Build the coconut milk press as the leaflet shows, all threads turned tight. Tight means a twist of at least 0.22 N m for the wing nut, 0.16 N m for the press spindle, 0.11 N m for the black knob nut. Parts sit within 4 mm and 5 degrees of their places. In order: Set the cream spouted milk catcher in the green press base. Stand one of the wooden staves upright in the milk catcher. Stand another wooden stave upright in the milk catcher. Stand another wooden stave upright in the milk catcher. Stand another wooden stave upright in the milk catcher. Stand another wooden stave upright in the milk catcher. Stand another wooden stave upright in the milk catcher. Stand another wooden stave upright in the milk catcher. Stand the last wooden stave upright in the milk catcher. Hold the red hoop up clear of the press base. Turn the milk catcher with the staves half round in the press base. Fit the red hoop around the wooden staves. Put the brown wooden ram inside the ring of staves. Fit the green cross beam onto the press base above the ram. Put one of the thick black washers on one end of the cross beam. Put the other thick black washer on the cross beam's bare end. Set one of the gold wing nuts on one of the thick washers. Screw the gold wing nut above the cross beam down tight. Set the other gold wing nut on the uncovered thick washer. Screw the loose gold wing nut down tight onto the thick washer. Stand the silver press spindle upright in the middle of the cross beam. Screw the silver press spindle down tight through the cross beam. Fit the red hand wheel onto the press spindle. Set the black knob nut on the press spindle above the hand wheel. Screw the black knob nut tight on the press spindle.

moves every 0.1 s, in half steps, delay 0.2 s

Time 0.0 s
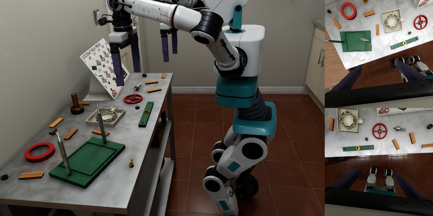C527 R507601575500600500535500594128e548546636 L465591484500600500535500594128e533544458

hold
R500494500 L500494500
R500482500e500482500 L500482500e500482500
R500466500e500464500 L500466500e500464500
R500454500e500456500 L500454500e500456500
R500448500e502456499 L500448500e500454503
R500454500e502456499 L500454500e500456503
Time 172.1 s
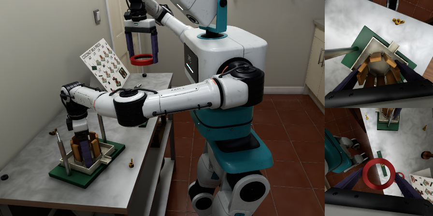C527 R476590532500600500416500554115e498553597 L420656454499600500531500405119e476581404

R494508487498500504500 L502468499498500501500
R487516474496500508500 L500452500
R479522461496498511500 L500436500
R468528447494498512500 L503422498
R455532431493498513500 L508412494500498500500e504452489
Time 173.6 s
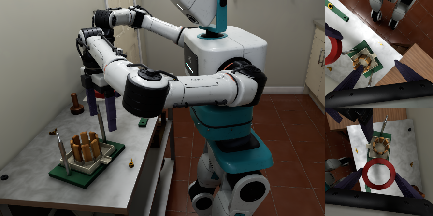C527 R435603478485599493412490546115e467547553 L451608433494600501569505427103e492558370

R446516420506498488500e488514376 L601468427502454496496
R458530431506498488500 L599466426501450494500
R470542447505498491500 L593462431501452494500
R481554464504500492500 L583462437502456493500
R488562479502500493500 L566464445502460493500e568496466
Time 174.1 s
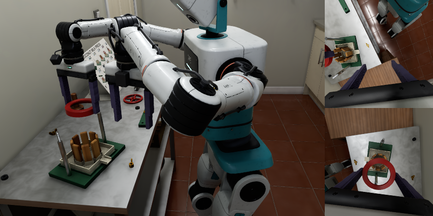C527 R422611457498600499410498544115e464553520 L479598413495600500593504464094e514556350

R494566489 L552468453499464493500
R498560497 L539474466498472494500
R500550500 L527480476499482496500
R500538500 L516488485500490497500
R500526500
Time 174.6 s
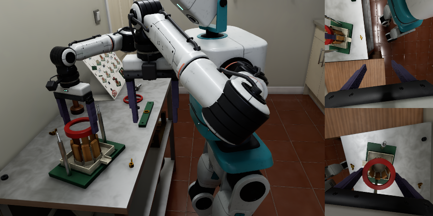C527 R420628454501600500410500544115e463563516 L492590402499600500600501493094e528556344

R501514502
hold
hold
hold
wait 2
R500502500
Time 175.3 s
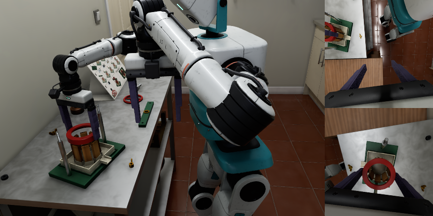C527 R421632454501600500410501544115e462565516 L493590401500600500600500495094e529556344

R497506500
R498508501
R500510500
R500510500
R500510500
R500510500e501498502
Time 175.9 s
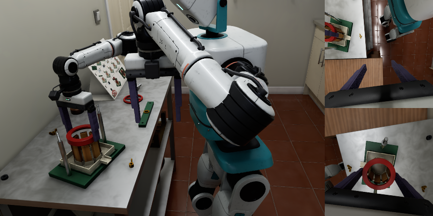C527 R420634454501600500410501544115e462567516 L493590401500600500600500495094e529556344

R501510502
R500508500
R498510501
R500510500
R500510500
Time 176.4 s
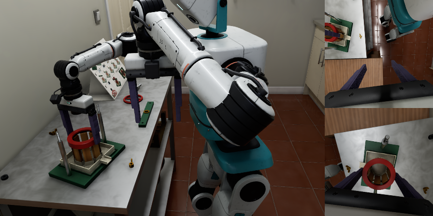C527 R420637454501600500410501544115e462567516 L493590401500600500600500495094e529556344

R500508500
R500504500
hold
hold
R500500500
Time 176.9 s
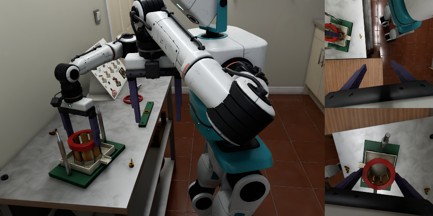C527 R420639454500600500410500544115e462568516 L493590401500600500600500495094e529556344

hold
hold
hold
R500498500
hold
hold
hold
R500500500500500500512
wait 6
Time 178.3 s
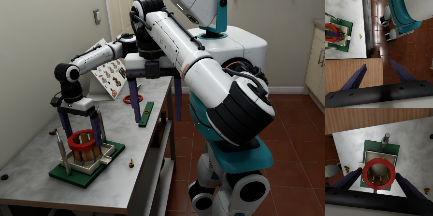C527 R420639454501600500410500544127e462568516 L493590401500600500600500495094e529556344

R500496500
R500492500
R500480500
R500470503
R496462514500502500500
R491462527500504500495
R484462544500504500500
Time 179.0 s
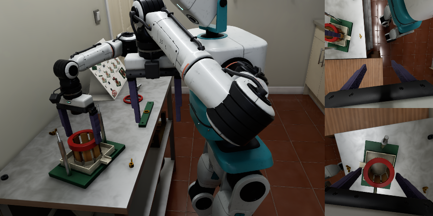C527 R420634455500600500410500544127e462565517 L493590401500600500600500495094e529556344

R479466560500506500488
R471476579500510500500e497482564
R465486594498514501481e498488578
R461496608497518502500e500494587
R457502616497520505482
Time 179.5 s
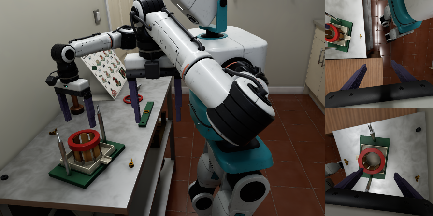C527 R415625469500600500413500549115e461561528 L493590401500600500600500495094e529556344

R455504617496524508500
R455504617495528509487
R457504619493528511500
R454504619492530512489e525502580
R454504619492530512500
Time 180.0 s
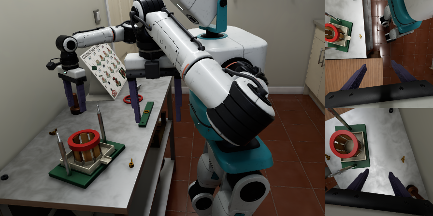C527 R402625504492600495428497569071e464563558 L493590401500600500600500495094e529556344

R454504619492528512496
R453506617492526512500
R451506615492526512500
R455504607492524512500e520510535
R461504595492518512500e517504528
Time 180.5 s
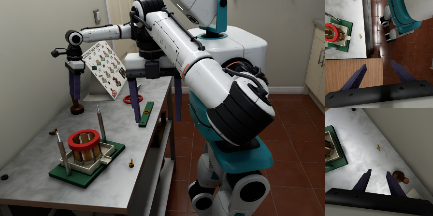C527 R389627537479597490449498586056e472566575 L493590401500600500600500495094e529556344

R468504579495514509500
R473504562496512508500
R479502545497508505500
R488502530498506504500
R494500512
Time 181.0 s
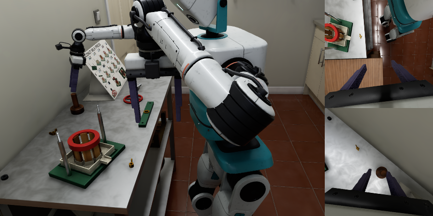C527 R380628558470595488462500593056e474568579 L493590401500600500600500495094e529556344

R498500504
hold
hold
R500508500
R502518499
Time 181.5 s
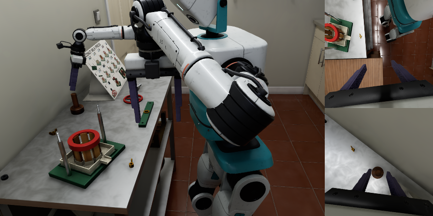C527 R378628562468594488465500594056e474569579 L493590401500600500600500495094e529556344

R502534499
R500544500
R500542500
R499534498
R502524499
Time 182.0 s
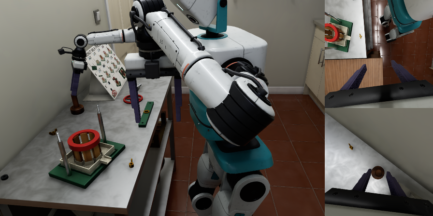C527 R378636562468594488465500594056e474572580 L493590401500600500600500495094e529556344

R500514500
hold
hold
R502500499500498500461
hold
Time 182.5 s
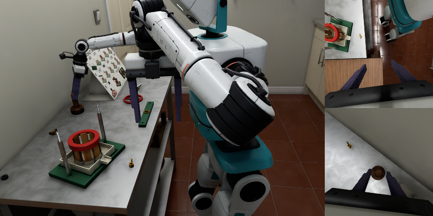C527 R378641562468594488465500594056e474574580 L493590401500600500600500495094e529556344

R500500500
hold
hold
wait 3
R500496497
R502492493
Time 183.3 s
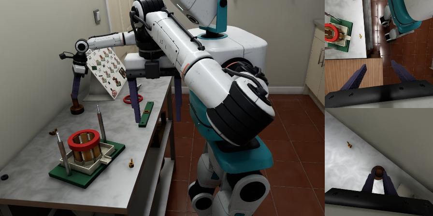C527 R378641562468594488464500593027e474574580 L493590401500600500600500495094e529556344

R506486482
R513482469502500499500
R520478451500500497500e500478500
R524474437499498496500
R530470419499494496500
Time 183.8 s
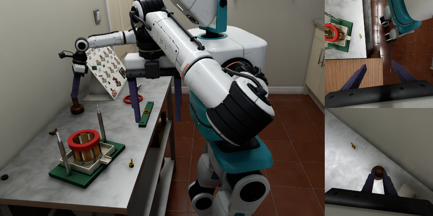C527 R381638556469594488464499593027e475573581 L493590401500600500600500495094e529556344

R536468404500490497500
R540464396502484496500
R542460392499478496500
R542460392499472496500e486476473
R541458394498466497500e486472470
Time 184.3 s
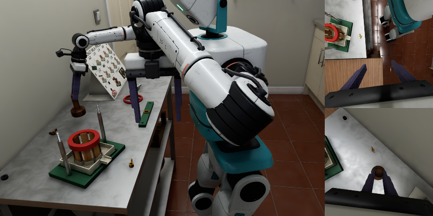C527 R391628528474595485453501588027e473567577 L493590401500600500600500495094e528556344

R541452394499464498500
R541452394497462500500
R542452395497462500500
R542454395497464500500
R542458392496468501500e483480450
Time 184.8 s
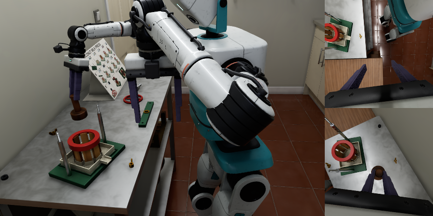C527 R402616502481596477428502569027e469561569 L493590401500600500600500495094e528556344

R543464394497472502500e486476447
R543472397498478504500e488482446
R541482401498484504500e488490446
R534492411497490502500e490490449
R530502425497494502500
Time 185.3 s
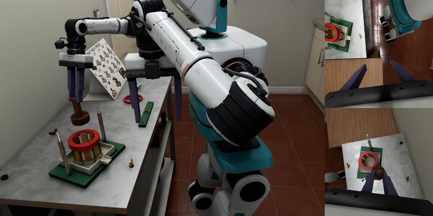C527 R415606470486595471412501547027e464556552 L493590401500600500600500495094e529556344

R521506443
R515508458500500503500
R507510474500500503500
R504512486498500501500
hold
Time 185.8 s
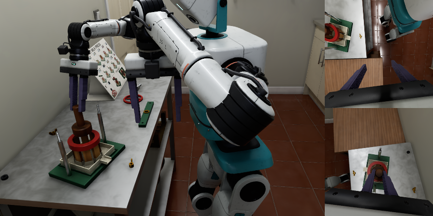C527 R420608455485594470410500544027e463555543 L493590401500600500600500495094e529556344

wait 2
R500500500
hold
R499508498
R499518498
R500534500
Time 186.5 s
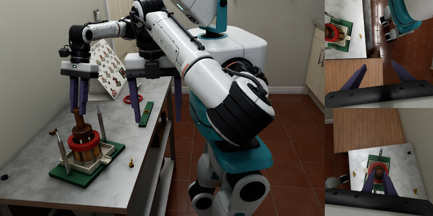C527 R420609454485594469410500545027e463556542 L493590401500600500600500495094e529556344

R500544500
R500548500e496516501
R498548501502500499500
R500548500
R500548500
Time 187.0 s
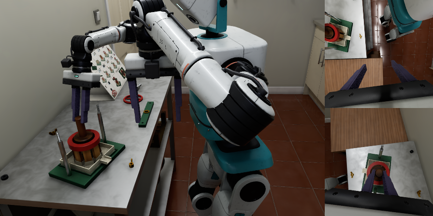C527 R420619454485594469410500545027e462560543 L493590401500600500600500495094e529556344

R501544502
R500534500
R500526500
R500518500
R501512502
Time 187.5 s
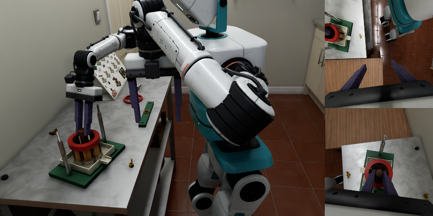C527 R420632454485594470410500545027e461567543 L493590401500600500600500495094e529556344

R500506500
R500502500
hold
hold
R500502500500500500517
hold
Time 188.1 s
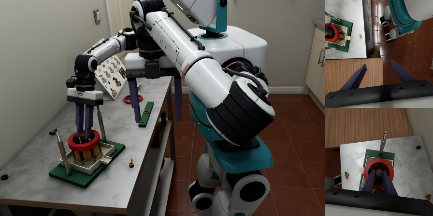C527 R420634454485594470410500545027e460568543 L493590401500600500600500495094e529556344

hold
hold
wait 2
R500496500
R500492500
R500482500
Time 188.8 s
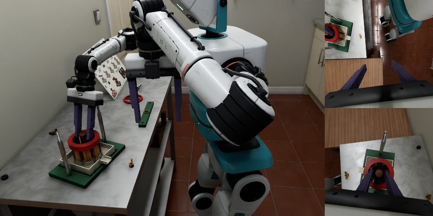C527 R420635454485594470410500545044e460568543 L493590401500600500600500495094e529556344

R500474500e503480500
R502466506
R508460514
R516458526500498497500
R524458543502498496500
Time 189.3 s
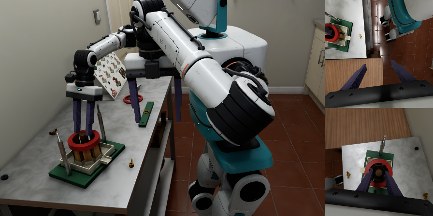C527 R420629455485594470410500545044e461564544 L493590401500600500600500495094e529556344

R532462559503496495503
R540472576503496495500
R545488589504494492504e528492580
R550506601504492492500e535502589
R549520607505490493500e542516594
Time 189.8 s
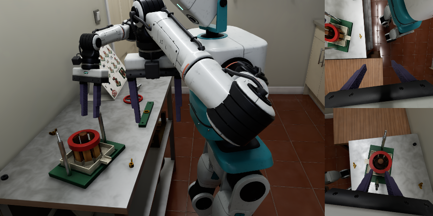C527 R429618471489595471409502542045e466559562 L493590401500600500600500495094e529556344

R548532608505490493500e547520588
R545542608503488495505
R542552607505486496500
R544558606503486498500
R547558601503486500500
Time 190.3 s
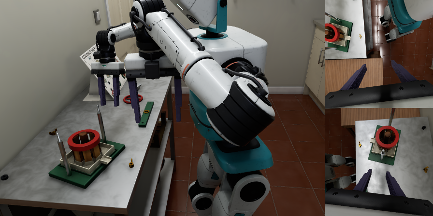C527 R441624497496596473406505534053e477564583 L493590401500600500600500495094e529556344

R555556594503486500503
R561554589503488500500
R563550583502488503500
R563546573501490504500
R557538559500492503500
